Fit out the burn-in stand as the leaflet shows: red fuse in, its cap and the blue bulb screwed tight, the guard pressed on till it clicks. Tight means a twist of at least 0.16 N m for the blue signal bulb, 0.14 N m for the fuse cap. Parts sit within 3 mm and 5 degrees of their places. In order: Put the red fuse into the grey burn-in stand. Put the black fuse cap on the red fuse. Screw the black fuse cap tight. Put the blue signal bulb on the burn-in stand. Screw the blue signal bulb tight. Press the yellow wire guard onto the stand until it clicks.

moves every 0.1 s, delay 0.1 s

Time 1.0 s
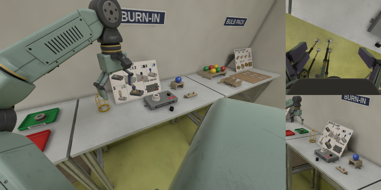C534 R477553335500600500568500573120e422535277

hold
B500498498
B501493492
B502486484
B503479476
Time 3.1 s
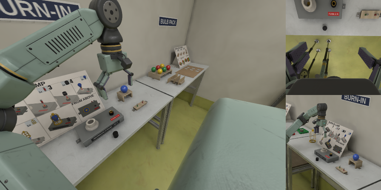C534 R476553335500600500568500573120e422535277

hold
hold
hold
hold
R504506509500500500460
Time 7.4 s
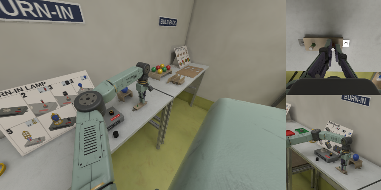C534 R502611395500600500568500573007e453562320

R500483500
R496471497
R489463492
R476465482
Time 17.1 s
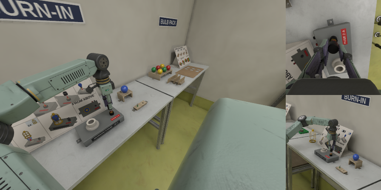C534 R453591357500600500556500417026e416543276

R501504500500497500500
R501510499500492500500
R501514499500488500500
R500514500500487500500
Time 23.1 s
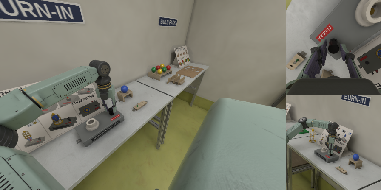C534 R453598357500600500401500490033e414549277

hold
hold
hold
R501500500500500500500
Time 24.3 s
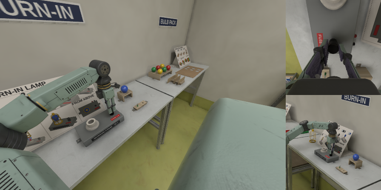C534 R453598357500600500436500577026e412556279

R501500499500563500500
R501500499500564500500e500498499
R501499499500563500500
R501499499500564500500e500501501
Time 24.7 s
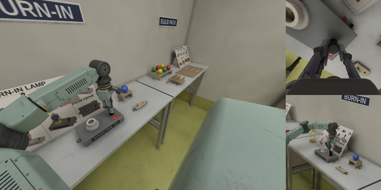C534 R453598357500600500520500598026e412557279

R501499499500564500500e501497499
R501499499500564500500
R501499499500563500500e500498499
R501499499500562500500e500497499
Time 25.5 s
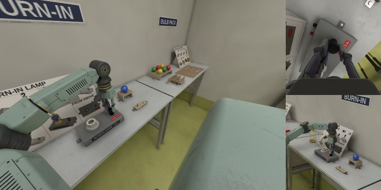C534 R453599357500600500596500472026e411559280

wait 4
R500498499
hold
hold
R500498500500501500510
hold
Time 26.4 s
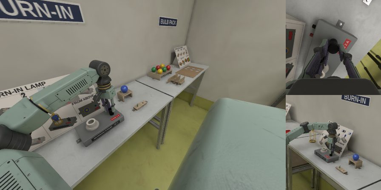C534 R453599357500600500595500469026e411560280

hold
hold
hold
hold
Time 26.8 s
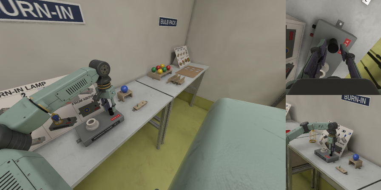C534 R453598357500600500595500469036e411560280

R500500500500486500500
R500501500500463500500
R500501499500445500500
R500500499500438500500
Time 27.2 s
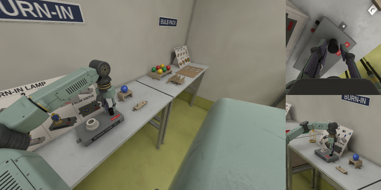C534 R453598357500600500600500502036e412558280

R500499500500437500500e505480494
R500500500500437500500
R500500500500436500500
R500500500500438499500e501494498
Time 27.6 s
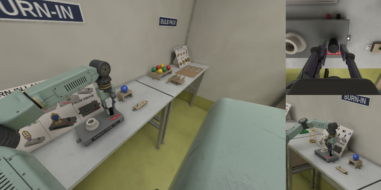C534 R453598357499600500552500585036e414549277

R500500500500437499500
R500500500500437500500e499501500
R500500500500437501500e500500500
R500500500500437500500e499504501
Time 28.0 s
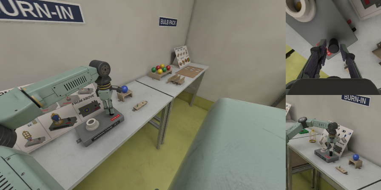C534 R453598357500600500477500597036e414548276

R500500500500437500500e500500499
R500500500500437500500e500499499
R500500500500437500500e500499499
R500500500500437500500e500500499
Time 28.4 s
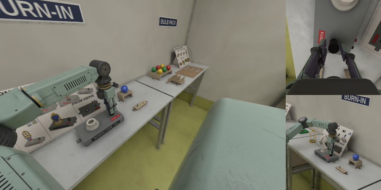C534 R453598357500600500410500543036e414548277

R500500500500450500479e498506501
R500500500500475500500
R500500500
hold
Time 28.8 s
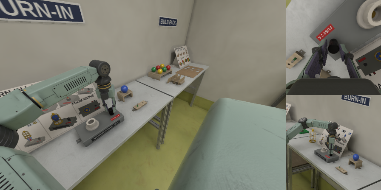C534 R453598357500600500401500488028e413549277

hold
hold
R501500500500500500500
hold
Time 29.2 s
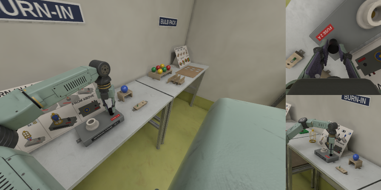C534 R453598357500600500401500488026e414549277

R501500500500513500500
R501500500500537500500
R501500500500556500500
R501500500500563500500
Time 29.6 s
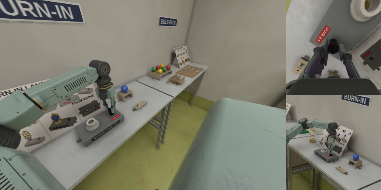C534 R453598357500600500402500520026e413551277

R501500500500563500500
R501500500500563500500e499508504
R501500500500563500500e499503500
R501499500500563500500
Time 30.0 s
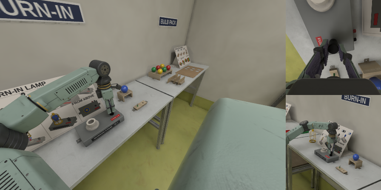C534 R453598357500600500454500589026e412557279

R501499499500565500500e500499499
R501499499500564500500
R501499499500562500500e500498499
R501499499500564500500e500498499
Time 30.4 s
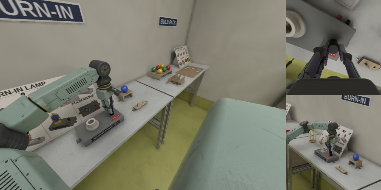C534 R453598357500600500551500586026e412557279

R501499499500563500500
R501499499500563500500e501497500
R501499499500563500500
R501499499500564500500e499505501
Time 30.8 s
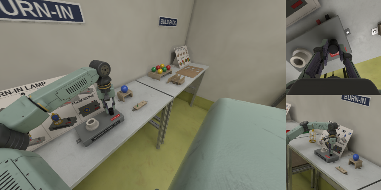C534 R453599357500600500597500525026e412558279

R500499499499551500500
R500499500500528500500
hold
hold
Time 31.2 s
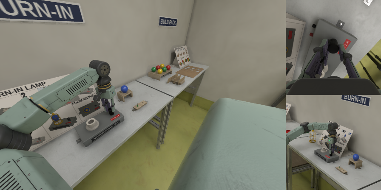C534 R453598357500600500596500470026e411560280

R500500499500502500512
hold
hold
hold
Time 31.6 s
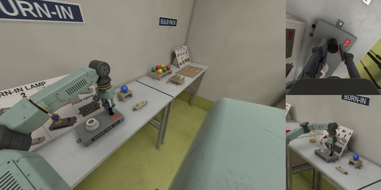C534 R453598357500600500595500469038e411560280

R500498501
R500491500
R500481500
R500472500
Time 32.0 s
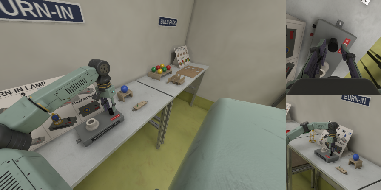C534 R453596357500600500595500469038e411559280

R501467500
R501471500
R500479500
R499489500
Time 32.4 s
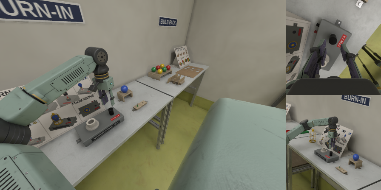C534 R453583357500600500595500469038e414552281

hold
hold
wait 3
R500501500
hold
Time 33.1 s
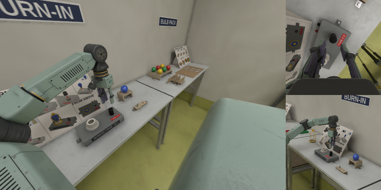C534 R453582357500600500595500469038e415552281

hold
hold
B501498498
B506490492
B512480483
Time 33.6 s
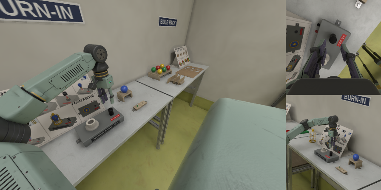C534 R453582357500600500595500469038e415552282

B517471475
B518468472
B518469473
B514475478
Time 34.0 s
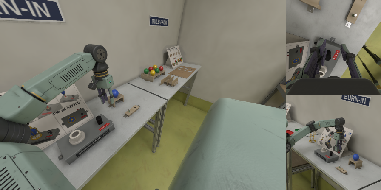C534 R453582357500600500595500469038e414552281

B510483486
hold
hold
hold
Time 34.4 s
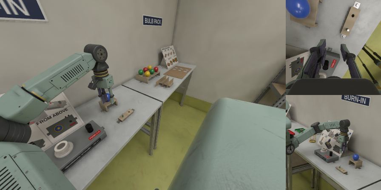C534 R453582357500600500595500469038e415552281

hold
hold
hold
R500500500
hold
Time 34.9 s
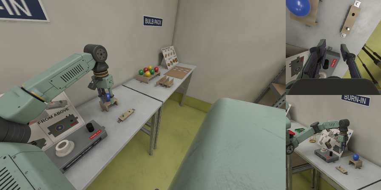C534 R453582357500600500595500469038e415552281

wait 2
R495499511500481500540
R489497525500461500540
R482497540500451500540
R478498549500452500539
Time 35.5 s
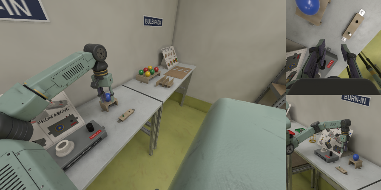C534 R450582364501600500600499503048e419549286

R476501553501452500500
R478506551501453501500
R484512538501457501500
R490515523501465501500
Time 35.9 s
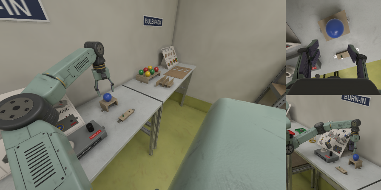C534 R442582382501600499580499560079e428548297

R494512510501478501500
hold
hold
hold
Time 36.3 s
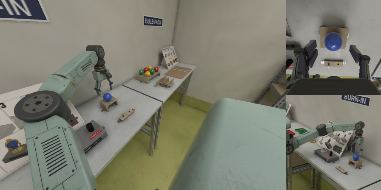C534 R439587388500600500556500583084e431550302

hold
hold
R500509501
R500519501
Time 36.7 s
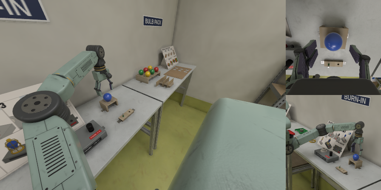C534 R439587388500600500556500583083e431550301

R500526501
R500525501
R500520500
R500514500
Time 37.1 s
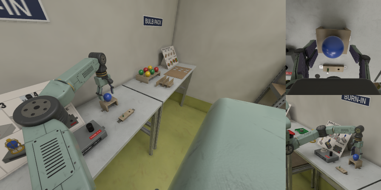C534 R439597389500600500556500583084e428555301

R500507500
R500502500
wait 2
R500500500
R500500500500500500472
hold
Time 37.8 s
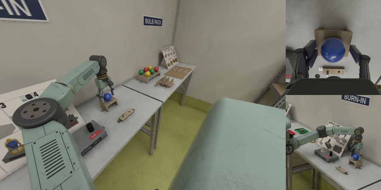C534 R439599389500600500556500583083e427556300

hold
hold
hold
hold
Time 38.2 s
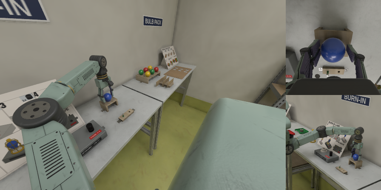C534 R439599389500600500556500583063e427556300

R500499501
R500494501
R500488500500500500497
R500482500500500500497
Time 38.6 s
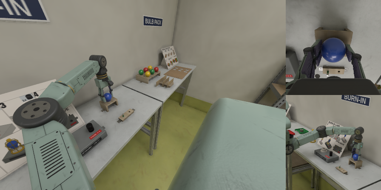C534 R439598389500600500556500583058e428556301

R500478500500499500497
R500473500500496500500
R500469498500490500500
R498470490500473500500
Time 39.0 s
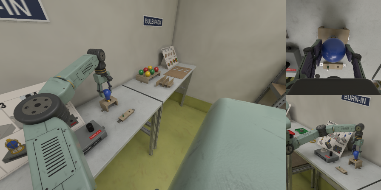C534 R439589389500600500554500584058e431551301

R495474481500455500500
R491482470500446500500
R490488464500445500500
R489493461500445500500
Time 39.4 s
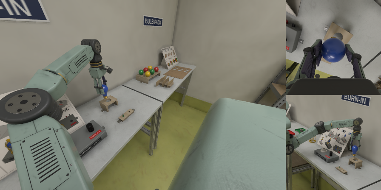C534 R437579382500600501503499600058e428545295

R489495460500444500500
R489495459499444499500e481491461
R489495460499444499500e480501465
R489496460499444499500e483501464
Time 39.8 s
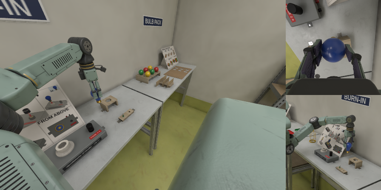C534 R432576363499600501425499566058e418539275

R489497460500444499500e484502463
R489496460500445499500e488497462
R489497460499445499500e490498462
R489497459499444500500e493497461
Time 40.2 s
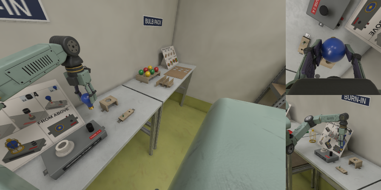C534 R428575347499600501400500492058e413538259

R489497460499445500500e493501463
R488497460499444499500e495500461
R489499459500444499500e496502461
R489500459499444500500e499500459
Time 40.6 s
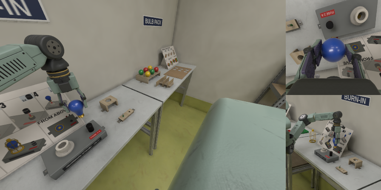C534 R424573332500600500428500430058e411538247

R489500461499445500500e503497460
R489502461499445499500e503500461
R490504463500445499500e505501462
R491507468500445499500e504504467
